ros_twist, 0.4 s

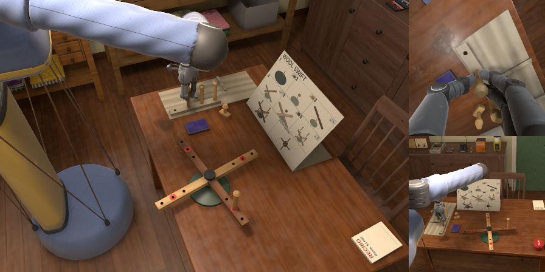R 638 -57 858, 0 0 -100, 55 83 0, 3, tips 0 -13 176, 15 12 178, -15 12 178. Base. Camera 338 -1143 1917, 21 61 -77, 95 -32 1

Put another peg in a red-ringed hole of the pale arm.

twist: {linear: {x: 0.000, y: 0.000, z: 0.004}, angular: {x: 0.00, y: 0.00, z: 0.00}}
gripper: {position: 0.000}
thumb: {thumb_x: 0.000, thumb_y: 0.000, thumb_z: 0.000}
index: {index_x: 0.000, index_y: 0.000, index_z: 0.000}
middle: {middle_x: 0.000, middle_y: 0.000, middle_z: 0.000}
cmd_vel: {linear: {x: 0.000, y: 0.000}, angular: {z: 0.000}}
